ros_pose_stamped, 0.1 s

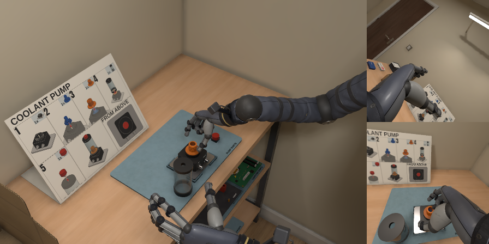R 587 -178 987, 36 33 -87, 67 -74 -1, 39, tips 15 9 124, 15 84 125, 6 43 74, -10 40 65, -21 39 59. L 532 206 1227, 60 -79 11, -77 -61 -19, 96, tips 15 12 123, 21 -106 124, 4 -106 125, -13 -107 122, -28 -104 102. Camera 426 673 1860, 16 -72 -68, -97 -23 0
right_pose: {position: {x: 0.5873, y: -0.1778, z: 0.9867}, orientation: {x: -0.903, y: -0.345, z: -0.236, w: 0.094}}
right_gripper: {position: 0.0394}
right_thumb: {thumb_x: 0.0153, thumb_y: 0.0092, thumb_z: 0.1242}
right_index: {index_x: 0.0152, index_y: 0.0840, index_z: 0.1254}
right_middle: {middle_x: 0.0061, middle_y: 0.0433, middle_z: 0.0738}
right_ring: {ring_x: -0.0101, ring_y: 0.0401, ring_z: 0.0649}
right_little: {little_x: -0.0213, little_y: 0.0389, little_z: 0.0591}
left_pose: {position: {x: 0.5320, y: 0.2059, z: 1.2269}, orientation: {x: 0.564, y: -0.353, z: 0.698, w: 0.265}}
left_gripper: {position: 0.0960}
left_thumb: {thumb_x: 0.0150, thumb_y: 0.0120, thumb_z: 0.1231}
left_index: {index_x: 0.0211, index_y: -0.1056, index_z: 0.1242}
left_middle: {middle_x: 0.0040, middle_y: -0.1062, middle_z: 0.1253}
left_ring: {ring_x: -0.0126, ring_y: -0.1069, ring_z: 0.1215}
left_little: {little_x: -0.0281, little_y: -0.1044, little_z: 0.1022}

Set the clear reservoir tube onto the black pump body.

right_pose: {position: {x: 0.5862, y: -0.1692, z: 0.9918}, orientation: {x: -0.879, y: -0.417, z: -0.206, w: 0.101}}
right_gripper: {position: 0.0400}
right_thumb: {thumb_x: 0.0151, thumb_y: 0.0096, thumb_z: 0.1242}
right_index: {index_x: 0.0152, index_y: 0.0842, index_z: 0.1254}
right_middle: {middle_x: 0.0057, middle_y: 0.0434, middle_z: 0.0742}
right_ring: {ring_x: -0.0101, ring_y: 0.0402, ring_z: 0.0657}
right_little: {little_x: -0.0210, little_y: 0.0389, little_z: 0.0592}
left_pose: {position: {x: 0.5319, y: 0.2062, z: 1.2269}, orientation: {x: 0.564, y: -0.353, z: 0.698, w: 0.265}}
